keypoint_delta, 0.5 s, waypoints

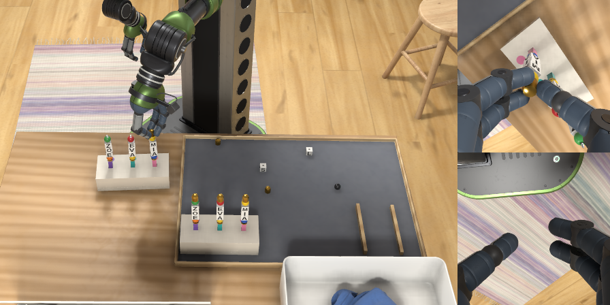R -288 1461 1844, -1 100 0, -62 0 -78, 27, tips 0 -23 145, 12 22 147, -12 22 147. L -161 1112 1110, 0 100 1, -62 1 -78, 3, tips 0 10 145, 12 -8 146, -12 -11 147. Base. Camera 2102, 2 73 68, 100 -2 0

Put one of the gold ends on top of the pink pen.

R500500500497500496503500503t500500500i500500500m500500500 L498501503497499518505500479t500493498i500505498m500506498 B500500500
